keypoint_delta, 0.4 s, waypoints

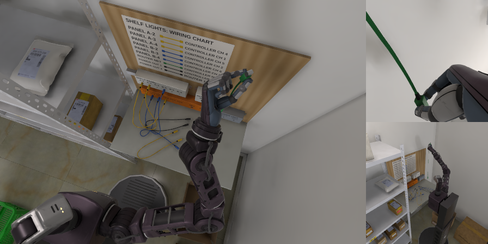R 125 337 212, 77 -56 31, -50 -23 84, 2, tips 13 28 105, 14 48 106, 6 38 54, -9 36 48, -19 34 44. Base. Camera 1977, 1 94 33, 100 -1 0

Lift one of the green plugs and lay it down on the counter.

R500500500498499504502501496t502511497i501489497m500500499r500501499l500501500
